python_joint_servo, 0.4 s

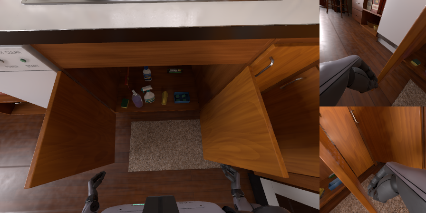R joints -57 37 71 -146 -46 -97, 91 -437 272, 70 48 -53, 55 -84 -3, 0, tips 15 41 124, 21 51 125, 5 50 125, -11 51 122, -29 52 109. L joints -61 24 98 79 19 29, 68 402 230, 62 -42 -67, -38 -90 22, 0, tips 16 -43 125, 21 -54 126, 5 -50 125, -11 -51 122, -29 -52 109. Torso joints 25. Base. Camera 215 -3 1112, 37 -1 -93, -4 -100 0
right.servo_j([-0.995, 0.640, 1.237, -2.548, -0.796, -1.689])
right.gripper.move(0.000)
right.move_thumb(0.015, 0.041, 0.124)
right.move_index(0.021, 0.051, 0.125)
right.move_middle(0.005, 0.050, 0.125)
right.move_ring(-0.011, 0.051, 0.122)
right.move_little(-0.029, 0.052, 0.109)
left.servo_j([-1.069, 0.419, 1.718, 1.371, 0.327, 0.511])
left.gripper.move(0.000)
left.move_thumb(0.016, -0.043, 0.125)
left.move_index(0.021, -0.054, 0.126)
left.move_middle(0.005, -0.050, 0.125)
left.move_ring(-0.011, -0.051, 0.122)
left.move_little(-0.029, -0.052, 0.109)
torso.move(0.025)
base.move(0.000, 0.000, 0.000)

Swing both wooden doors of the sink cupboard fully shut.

right.servo_j([-0.928, 0.700, 1.317, -2.557, -0.696, -1.677])
right.move_thumb(0.015, 0.043, 0.123)
right.move_index(0.021, 0.049, 0.125)
right.move_middle(0.005, 0.049, 0.124)
right.move_ring(-0.012, 0.051, 0.122)
left.servo_j([-0.986, 0.562, 1.665, 1.142, 0.227, 0.858])
left.gripper.move(0.001)
left.move_thumb(0.016, -0.048, 0.123)
left.move_index(0.021, -0.052, 0.125)
left.move_middle(0.005, -0.049, 0.125)
left.move_ring(-0.011, -0.052, 0.121)
